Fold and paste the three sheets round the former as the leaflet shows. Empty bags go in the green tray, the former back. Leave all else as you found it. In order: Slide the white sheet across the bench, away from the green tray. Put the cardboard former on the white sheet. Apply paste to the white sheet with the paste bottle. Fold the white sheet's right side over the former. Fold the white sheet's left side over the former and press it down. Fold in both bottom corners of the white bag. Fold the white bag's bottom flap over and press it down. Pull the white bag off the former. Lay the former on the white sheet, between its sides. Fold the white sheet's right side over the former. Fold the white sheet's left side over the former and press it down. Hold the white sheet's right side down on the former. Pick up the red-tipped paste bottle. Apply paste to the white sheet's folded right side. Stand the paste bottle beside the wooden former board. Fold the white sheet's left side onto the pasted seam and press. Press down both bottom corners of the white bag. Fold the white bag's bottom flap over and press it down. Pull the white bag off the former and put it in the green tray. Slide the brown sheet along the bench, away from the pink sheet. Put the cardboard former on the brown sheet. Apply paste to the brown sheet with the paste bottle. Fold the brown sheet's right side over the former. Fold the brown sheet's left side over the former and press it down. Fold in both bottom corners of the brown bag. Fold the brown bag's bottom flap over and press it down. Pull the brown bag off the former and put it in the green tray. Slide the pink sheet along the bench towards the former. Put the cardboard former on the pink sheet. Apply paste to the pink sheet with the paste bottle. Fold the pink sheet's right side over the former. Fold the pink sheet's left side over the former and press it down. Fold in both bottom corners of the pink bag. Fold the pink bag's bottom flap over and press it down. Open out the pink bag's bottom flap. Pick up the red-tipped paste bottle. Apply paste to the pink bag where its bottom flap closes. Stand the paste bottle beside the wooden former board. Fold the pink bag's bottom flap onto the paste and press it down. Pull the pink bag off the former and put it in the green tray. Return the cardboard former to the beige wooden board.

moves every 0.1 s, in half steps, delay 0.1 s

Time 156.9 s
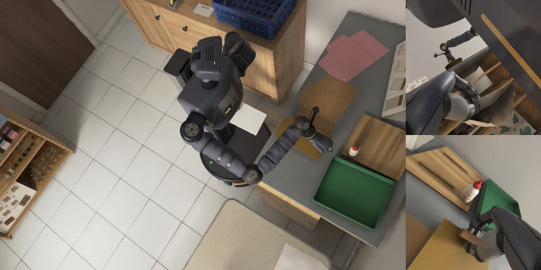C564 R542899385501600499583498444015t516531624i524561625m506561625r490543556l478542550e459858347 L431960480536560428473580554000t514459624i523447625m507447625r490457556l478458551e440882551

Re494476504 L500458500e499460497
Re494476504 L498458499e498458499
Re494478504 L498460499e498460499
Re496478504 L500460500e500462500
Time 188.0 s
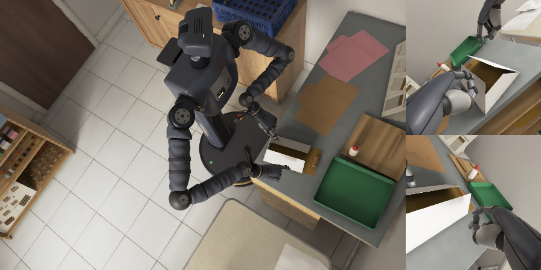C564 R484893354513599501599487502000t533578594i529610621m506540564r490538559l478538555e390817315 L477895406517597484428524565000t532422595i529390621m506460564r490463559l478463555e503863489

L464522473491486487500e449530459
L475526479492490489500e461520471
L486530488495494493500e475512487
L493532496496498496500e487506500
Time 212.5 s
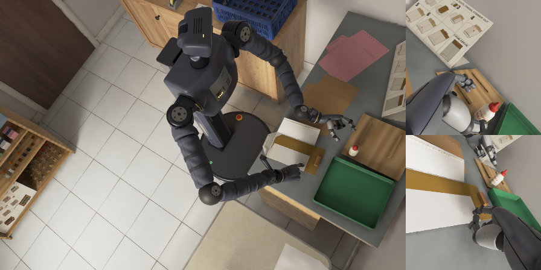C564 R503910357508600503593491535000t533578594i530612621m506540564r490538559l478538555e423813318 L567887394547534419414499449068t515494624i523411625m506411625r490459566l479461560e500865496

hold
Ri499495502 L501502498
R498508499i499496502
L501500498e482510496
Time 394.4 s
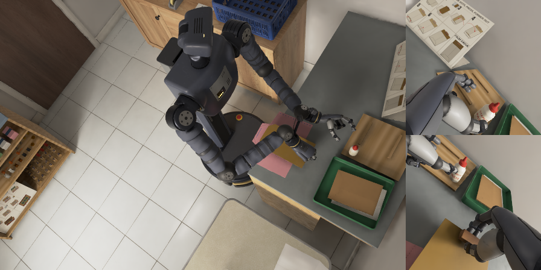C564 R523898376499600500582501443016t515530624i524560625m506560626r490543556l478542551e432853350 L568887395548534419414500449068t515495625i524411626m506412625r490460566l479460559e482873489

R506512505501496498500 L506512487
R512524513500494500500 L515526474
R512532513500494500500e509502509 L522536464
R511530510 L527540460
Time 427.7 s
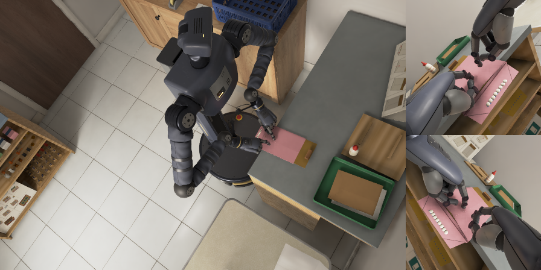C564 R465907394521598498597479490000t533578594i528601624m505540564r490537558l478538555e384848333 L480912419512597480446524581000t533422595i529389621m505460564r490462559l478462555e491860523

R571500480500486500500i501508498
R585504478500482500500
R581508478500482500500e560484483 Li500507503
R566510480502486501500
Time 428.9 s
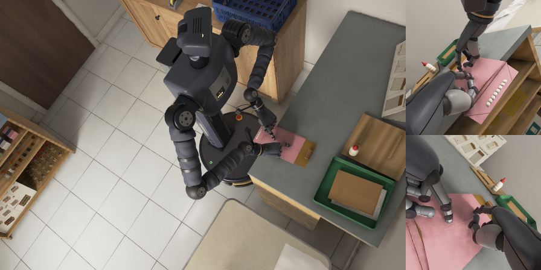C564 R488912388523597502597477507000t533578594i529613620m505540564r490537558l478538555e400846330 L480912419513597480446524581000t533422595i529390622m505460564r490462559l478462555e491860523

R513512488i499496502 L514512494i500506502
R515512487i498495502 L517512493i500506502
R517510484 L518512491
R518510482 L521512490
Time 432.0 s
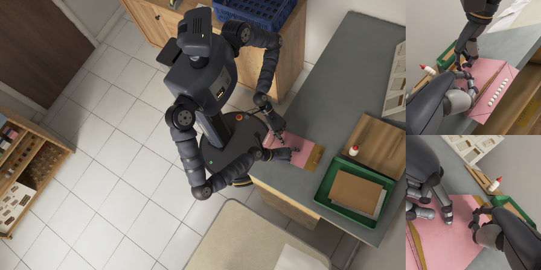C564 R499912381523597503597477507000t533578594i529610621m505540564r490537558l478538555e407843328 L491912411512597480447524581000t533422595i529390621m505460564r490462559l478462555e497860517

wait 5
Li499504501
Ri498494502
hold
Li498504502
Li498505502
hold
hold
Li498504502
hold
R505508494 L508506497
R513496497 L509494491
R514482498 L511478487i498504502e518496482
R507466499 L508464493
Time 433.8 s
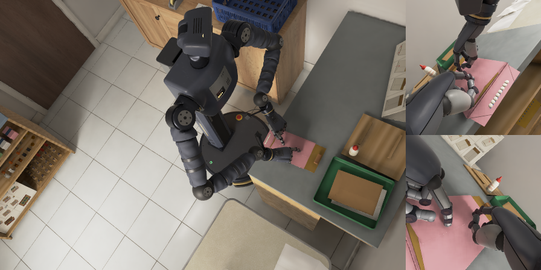C564 R501911380522598502597478507000t533578594i528606623m505540564r490537558l478538555e408842328 L492911410512597481446522581000t533422595i528393623m505460564r490462559l478462555e497861517

R483466507499502497500i500502499 L495464511i501498499
R447484516498506490500i502504498 L478478534500500500500i501496498
R419498522498508486500i502505498e419524511 L469490554496500498500
R404502526498508481500e402522516 L462492566496500496500i501498499
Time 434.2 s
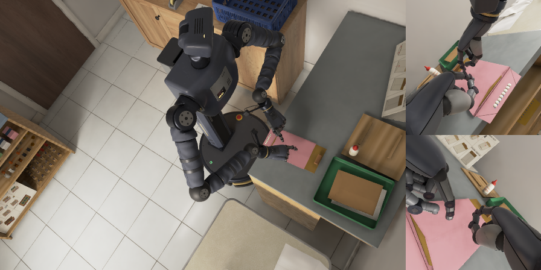C564 R494906382526597501597474504000t533578594i528608622m505540564r490537558l478538555e404842327 L490904414512598481446522581000t533422595i528391622m505460564r490462559l478462555e499859518

R397504527500510478500e394520525 L462492566496500496500
R396504528500510478500e394514529 L467494557496500498500
R395504530499510479500e402506531 L478496540
R395504530499510479500e413500530 L489498517
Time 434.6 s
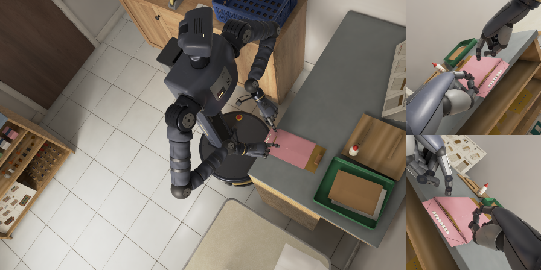C564 R470906389542591497591458496000t533578594i529610621m505540564r490537558l478538555e376846333 L482903428514597478446526580000t533422595i529390621m505460564r490462559l478462555e494853533

R402504527499510479500e428494527 L496500503500500500500
R414504524501508480500e444494523 L501502498
R436504520500506487500e464496518
R470502510
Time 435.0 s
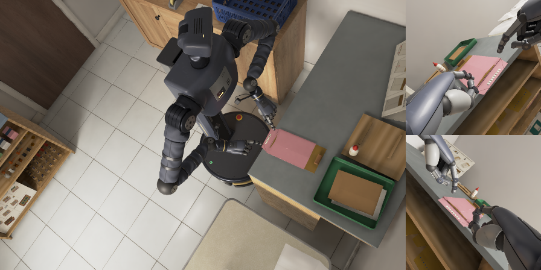C564 R453906393553585495584447491000t533578594i529610621m505540564r490537558l478538555e365845337 L481903429514597478446526580000t533422595i529390621m505460564r490462559l478462555e494853533

hold
R500502500500500500500
R500502500
hold
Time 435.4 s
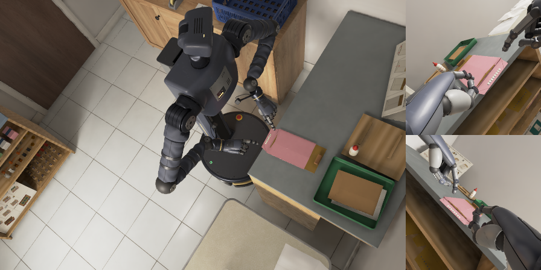C564 R451906394554584494583446491000t533578594i529610621m505540564r490537558l478538555e364844338 L481903429514597478446526580000t533422595i529390621m505460564r490462559l478462555e494853533

L498514499
L498538495500498500500
R500516500500498496500 L499548493
R499546502499498488500 L498540495500498500500
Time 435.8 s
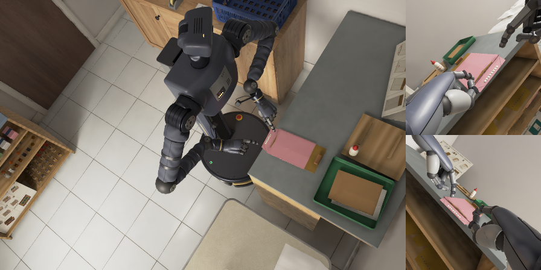C564 R451908394555583494583445491000t533578594i529610621m505540564r490537558l478538555e364845339 L481909428514597479446526580000t533422595i529390621m505460564r490462559l478462555e492855532

R501566503498498486500 L497530496
R507568504498498490500 L498520499
R513552500 L502512501e504502497
R521526495 Le506500496
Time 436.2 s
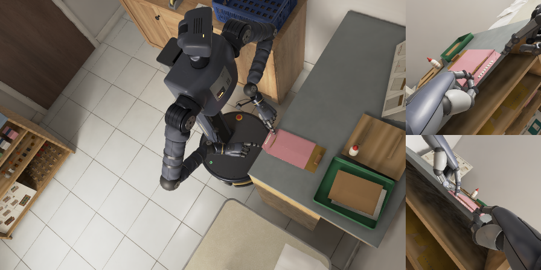C564 R452920395561579494579439493000t533578594i529610621m505540564r490537558l478538555e366851343 L481913427514597478445526579000t533422595i529389621m505460564r490462559l478462555e490856531

R521502493 Li500502501
R516482495501500503500
R511472496502500510500 Li499503501
R509468496501500521500 Li499504502
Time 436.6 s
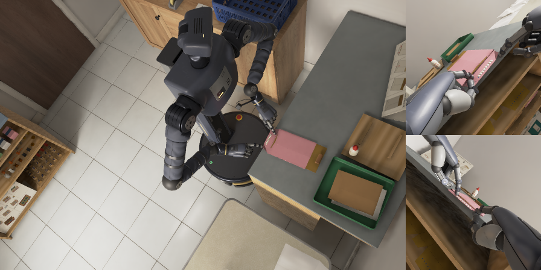C564 R456919393558581495581441492000t533578594i529610621m505540564r490537558l478538555e368851342 L481914427515596478445527579000t533422595i529388620m505460564r490462559l478462555e491856531

R512468495503500530500
R513470496505500538500i500501500e516482472 Li500505502
R515472496504500545500e533486470
R513478497504500549500e543492472 Li500505502
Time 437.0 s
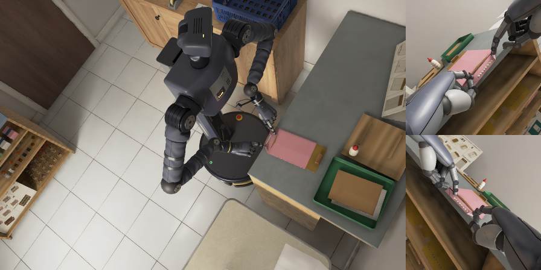C564 R458913393538592496592462491000t533578594i529610621m505540564r490537558l478538555e369848338 L481914427515596477445527579000t533422595i529388621m505460564r490462559l478462555e491856531

R504488500505500543500e544496479 Li499506502
R495502502504498533500
R489514499503498521500 L499502502i499506502
R487524498i500498501 L499494502i499506502
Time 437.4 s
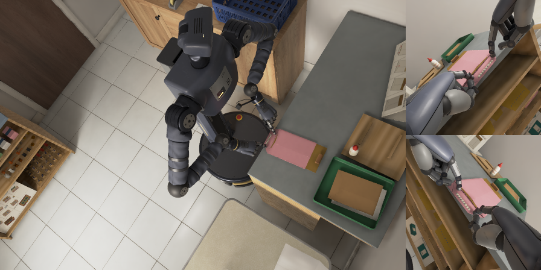C564 R457911393510599499599490491000t533578594i529614619m505540564r490537558l478538555e378846333 L481913427515596477445527579000t533422595i529389621m505460564r490462559l478462555e491856531

R484534496i500495502 L498488504498500499500
R483540494i501494502 L496484509494500495500
R487538494498502508500i500487505 L492490516484498487500i500498500
Ri500484508 L486506524472498479500i501496499
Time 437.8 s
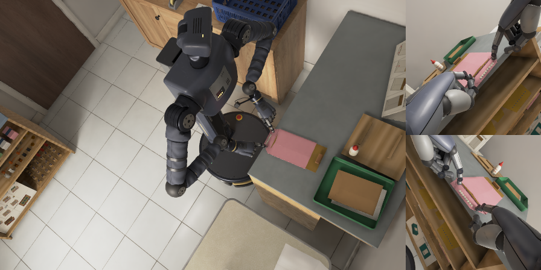C564 R455914393514599500599486491000t533578594i530624614m505540564r490537558l478538555e376846334 L480910428518595474446532578000t533422595i528395623m505460564r490462559l478462555e490855532

R496528496i499479510 L478522529465500476500e464496527
Ri498478510 L477528529463500475500e470504512
Ri498476510 L482536518470502480500
L491546504483502489500
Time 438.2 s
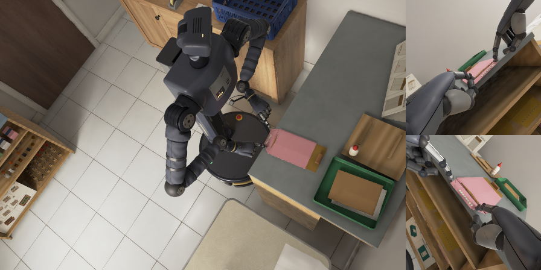C564 R455914393516599500598484491000t533578594i530623615m505540564r490537558l478538555e374846334 L476915434534581452454559566000t533422595i529391622m505460564r490462559l478462555e483855538

Ri498474510 L506544492493500496500
Ri498473511 L517528484
Ri498471511 L520508483
Ri498470511 L513488487504500502500
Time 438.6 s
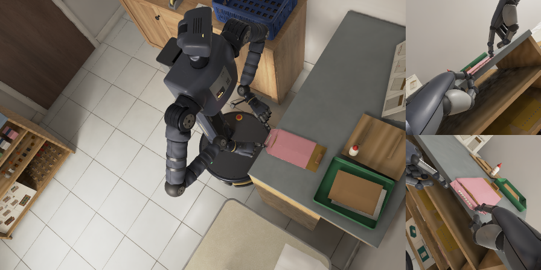C564 R456914392516599500598484491000t533578594i530621616m505540564r490537558l478538555e375846334 L477922432536576447456564563000t533422595i529391622m505460564r490462559l478462555e481858534

L509474491506500505500
Ri498470510 L507468495513500509500
Ri497469510 L508468493522500513500i500499499
Ri497468510 L509470491529500522500
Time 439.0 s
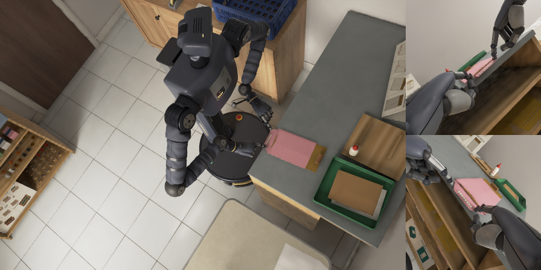C564 R456913392517599500598484491000t533578594i530619617m505540564r490537558l478538555e375846334 L479916430531584455452554569000t533422595i529391622m505460564r490462559l478462555e483856536

Ri497466510 L512472490537500525500e529492496
Ri497465509 L513474491538500526500e538496481
Ri497467509 L510482494538500526500
R487534496i497466509 L504492497535500524500
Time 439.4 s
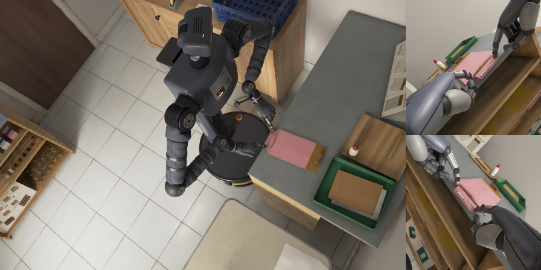C564 R456913392517599500598483491000t533578594i530618618m505540564r490537558l478538555e375846334 L480911430516596477445528579000t533422595i529390621m505460564r490462559l478462555e488855535

Ri497465508 L499502502524502519500
Ri496464508 L498516508513502511500
Ri496464508 L496526513i500502501
Ri496464508 L496534516i500503502
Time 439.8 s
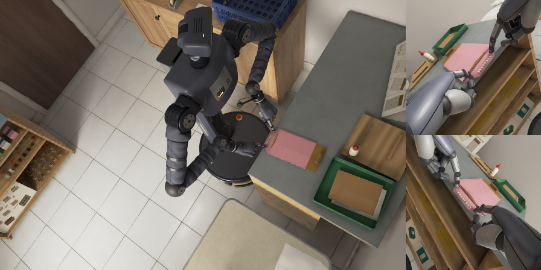C564 R457913392517599500598483491000t533578594i530616618m505540564r490537558l478538555e375846334 L480912431505599490444511582000t533422595i529384618m505460564r490462559l478462555e493855530

L498536513
L500532509i499511505
L501530507512498504500i499514507
Li499517509
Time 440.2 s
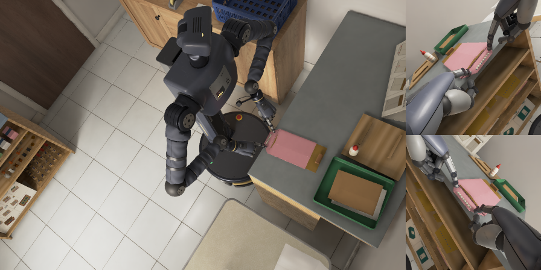C564 R457913393517599500598483491000t533578594i529616618m505540564r490537558l478538555e375846334 L479914433507599487444514582000t533422595i530375614m505460564r490462559l478462555e491854533

Li498519510
Li498522510
Li498522510
Li498524511
Li498526511
R488528496 L504520502i498528511
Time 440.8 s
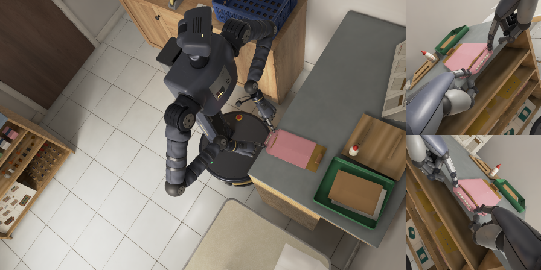C564 R457913393517599500598483491000t533578594i530616618m505540564r490537558l478538555e375846334 L479914432507599486444515581000t533422595i530376615m505460564r490462559l478462555e491854533

R497516496 L507508495i498529511
R508502497i497464507 L509496487i497529510
R516494499i497465506 L510488480i497528508
R511484501 L508480484i496526506e521508472
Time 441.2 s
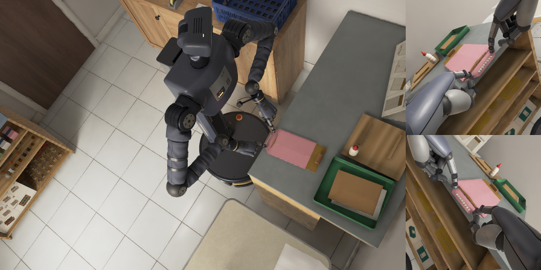C564 R459911392514599500599486491000t533578594i529604623m505540564r490537558l478538555e378847334 L481911430506599489443513581000t533422595i530391622m505460564r490462559l478462555e492856530

R502474501i497476502 L503468495i497522503
R507476490500496504500i498495501 L492474498499498497500i498511501
R527486473499490497500i501520498 L479494494487492489500i501487498
R543500459498484495500i502525496e519468471 L464512491480488481500i502479496
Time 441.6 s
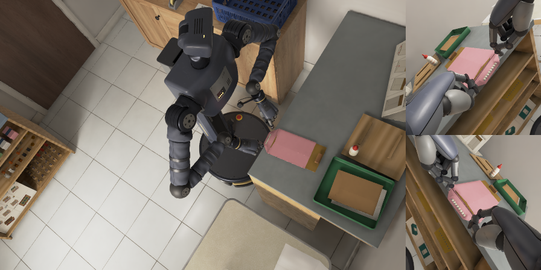C564 R461905391510599500599490493000t533577595i526585626m505540564r490537558l478538555e380845331 L480905428507599489442513581000t533423595i526414626m505460564r490462559l478462555e491857529

R555506449500482491500e522464469 L454520490474484476500
R549512451502482492500i501509497 L450522488471482474500i501490497
R534518463501486494500i500504498 L450522488471484474500i501495498e428528488
R520522479i500502499 L451520491472486475500e438524480
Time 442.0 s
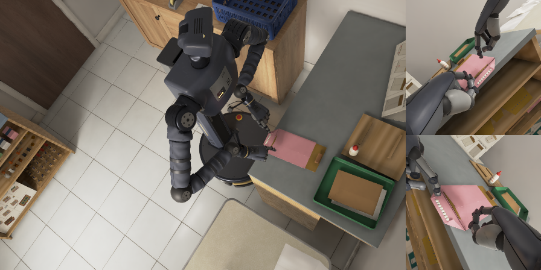C564 R472907381516599501599484506000t533578594i529608622m505540564r490537558l478538555e384839326 L471909425527592472438539568000t533422595i528392622m505460564r490462559l478462555e474864528

R506524492501498498500 L458518490475486479500e445522475
R498522499 L470512492483490485500
R496518498 L487506496492496494500
R496512498
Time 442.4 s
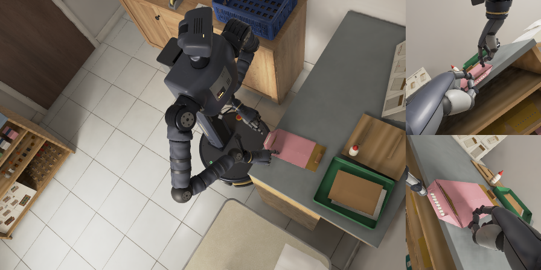C564 R474911379518598502598482508000t533578594i528611621m505540564r490537558l478538555e384840326 L463912423542582461439557555000t533422595i529390621m505460564r490462559l478462555e466867524

R498510499
hold
Ri500497502
Ri500496502 L502500501
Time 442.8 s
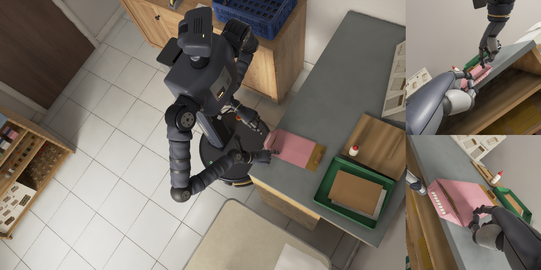C564 R474912379519598502598481508000t533578594i529612620m505540564r490537558l478538555e384840327 L463912423542582461439557555000t533422595i529390621m505460564r490462559l478462555e466867524

L504510497
L504532493500498500500
Ri500495502 L504544488500496500500
L503546486500496500500
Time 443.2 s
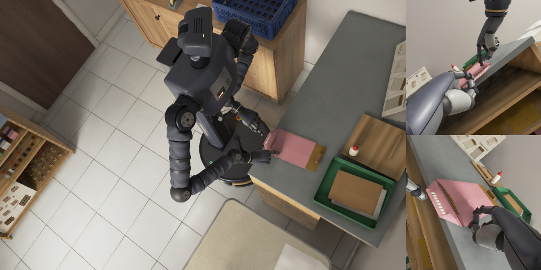C564 R474912379519598502598481508000t533578594i529612621m505540564r490537558l478538555e383840327 L464916422543582462439557554000t533422595i529390621m505460564r490462559l478462555e466868523

Ri500495502 L510536485500496500500
Ri500494502 L522514482
L525494486
L515478492
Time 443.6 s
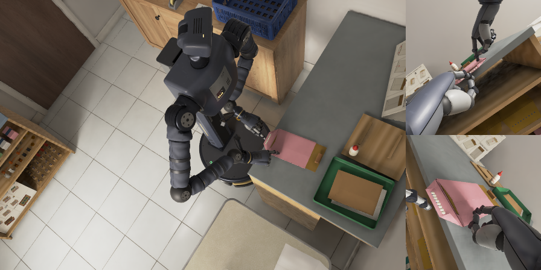C564 R474912379519598502598481508000t533578594i529611621m505540564r490537558l478538555e383840327 L468921418544582462438558553000t533422595i529391621m505460564r490462559l478462555e465870518

Ri500494502 L508472497
Ri500494502 L511472496
L516470490502500501500
L521468488503500504500i499500500
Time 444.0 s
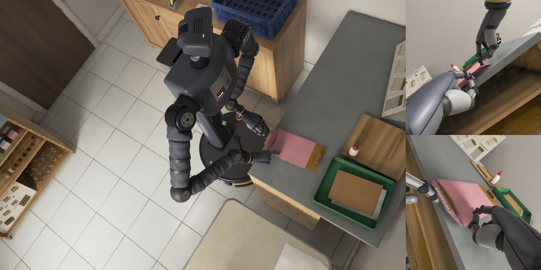C564 R474912379519598502598481508000t533578594i529611621m505540564r490537558l478538555e383840327 L470916417543582463438557553000t533422595i529391621m505460564r490462559l478462555e466869519

Ri500493502 L524470488507500508500e521498499
L530472486513500515500
Ri500493503 L533478483519500521500i500499500
L531488482521500524500
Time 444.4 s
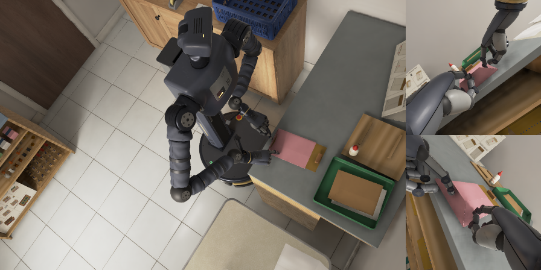C564 R474912379519598502598481508000t533578594i529611621m505540564r490537558l478538555e384840327 L476909414534590471432544558000t533422595i528391621m505460564r490462559l478462555e471869518

L527496482520500523500
L522504487515502519500i500499500
L518512491510500512500
L511518496505500507500
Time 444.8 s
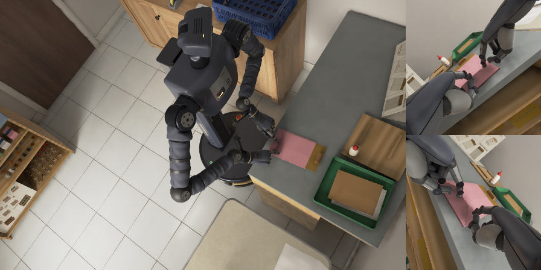C564 R474912379519598502598481508000t533578594i529610621m505540564r490537558l478538555e383840327 L480910412521596481427528563000t533422595i529390621m505460564r490462559l478462555e474870515

Ri499493502 L504520502
L503518504
L500516504
Li500503501
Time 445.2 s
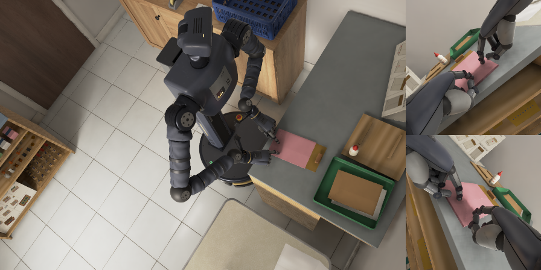C564 R474912379519598502598481508000t533578594i529611621m505540564r490537558l478538555e384840327 L481913412520596481427527563000t533422595i529387620m505460564r490462559l478462555e474870515

Ri500492503
Li499506502
hold
Li499506503
R496510500 L501508503
R493510501 L497508505i499507503
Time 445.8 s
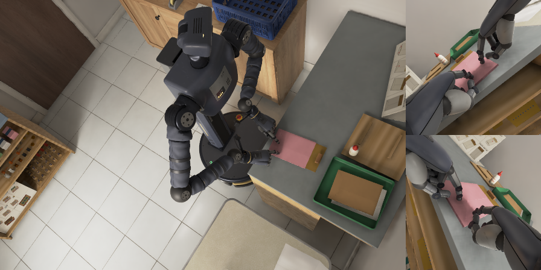C564 R474912379519598502598481508000t533578594i529611621m505540564r490537558l478538555e383840327 L481913412520596481427528563000t533422595i529386620m505460564r490462559l478462555e474870515

R489510504i500491502 L495510506i499508503
R487508507 L491510509
R484508510 L485508513i499510504
R479508512 L481508515i499511504
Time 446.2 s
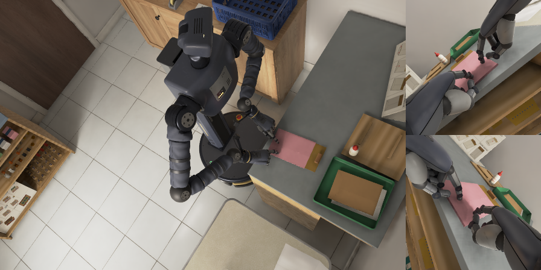C564 R472912380519598502598481508000t533578594i528611620m505540564r490537558l478538555e382840327 L479913413520596481427528563000t533422595i529385619m505460564r490462559l478462555e473870516

R476508512i501490503 L481508515i499512505e497500505
R478508513 L481508515i498513505e497498505
R478508513i500489504 L480508517i498513505e492498507
R475508514 L478510518i498515505e489498508
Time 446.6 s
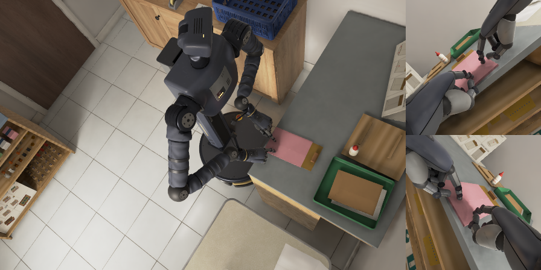C564 R468912383519598502598481508000t533578594i529611620m505540564r490537558l478538555e380841328 L475913416520596481427528563000t533422595i529386620m505460564r490462559l478462555e472869518

R475508514i500488504 L478510518
R478508513i501489504 L479510516i498516505
R479508510 L481510515
R482510509 L484510514i498516504
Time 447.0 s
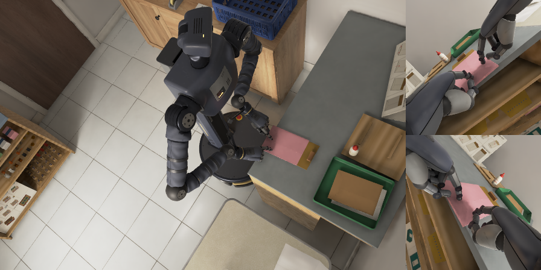C564 R465912385519598502598481508000t533578594i529610621m505540564r490537558l478538555e378841329 L472913418521596481427528562000t533422595i529387620m505460564r490462559l478462555e470869520

R483510507i500489503 L485510513505500503500i499515504
R486510506 L487510512i499516504
R489510504 L489512508
Li498515504
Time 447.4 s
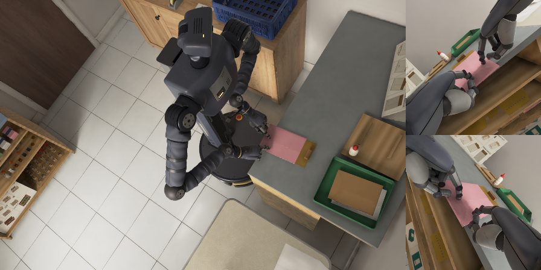C564 R463912387520598502598480508000t533578594i530609622m505540564r490537558l478538555e376841330 L470912419521596481427528562000t533422595i529390621m505460564r490462559l478462555e468868521

R494510499i499490503 L495512506i498515504
Ri498491503 Li498516504
hold
Li498516505
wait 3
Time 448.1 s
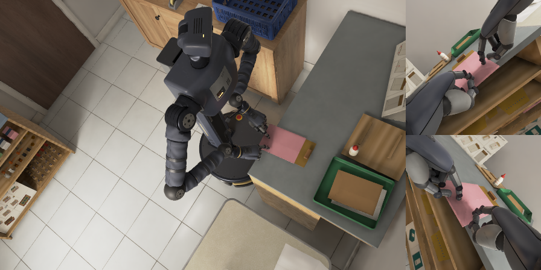C564 R462912387519598503598480508000t533578594i529610621m505540564r490537558l478538555e376841330 L469912420521596481427528562000t533422595i529390621m505460564r490462559l478462555e468868521

Ri498491503
hold
hold
hold
hold
hold
hold
hold
hold
hold
hold
Li497516504
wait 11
Li498515504
hold
hold
hold
hold
L498510504
L502500496
R498508499 L507488490
R506500501i498491502 L505474494
R514490503 L507462499i499510502
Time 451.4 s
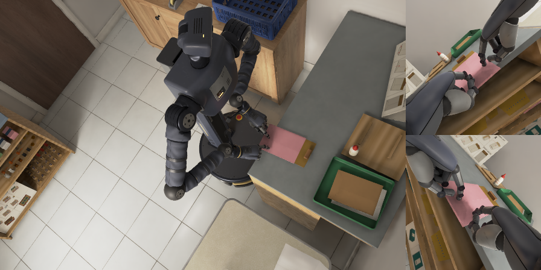C564 R462912387519598503598481508000t533578594i529609622m505540564r490537558l478538555e376841330 L470911418520596482427527563000t533422595i527398624m505460564r490462559l478462555e468869520

R511474501 L532462494503498504500i501494499e522500491
R503462504497500501500i500498501 L561466490504498504500i502490498e542498488
R493464519497504487500i501505499 L581466487504498504500i502488497e550494485
R486472538500508473500i502507498 L590462485504496504500i501491497e556492481
